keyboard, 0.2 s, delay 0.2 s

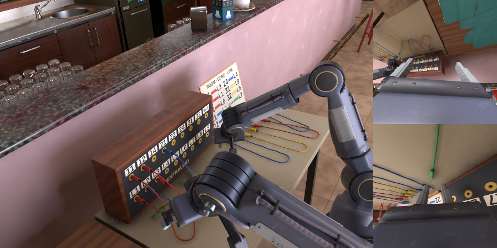R 96 760 1094, -7 82 57, -99 0 -11, 31. L -29 506 495, -27 80 54, -89 0 -45, 110. Base. Camera 832, -4 51 86, 100 8 0

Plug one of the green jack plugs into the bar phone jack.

R> d1 f2 s1
